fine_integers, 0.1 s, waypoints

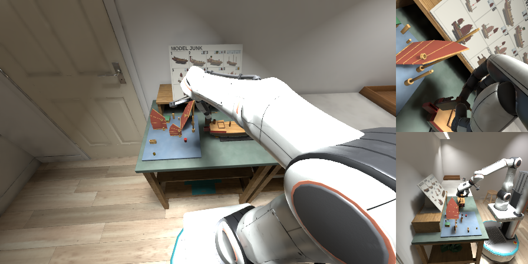R 562 13 178, -1 -34 -94, 100 -9 2, 0, tips 25 51 154, 27 79 156, 9 64 89, -14 61 79, -31 58 74. Base. Head -8 47. Camera 20 146 648, 67 -10 -73, -14 -99 0
56197,1299,17811,21276,19333,-3431,0,2451,5141,15396,2668,7926,15617,921,6373,8920,-1421,6134,7945,-3073,5773,7400,0,0,0,-1398,8215

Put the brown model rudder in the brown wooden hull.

56288,1384,16742,21214,19333,-3418,0,2617,5933,14983,2809,7006,15146,924,6380,8917,-1446,6179,7865,-2990,5758,7457,2,-18,0,-1391,8096
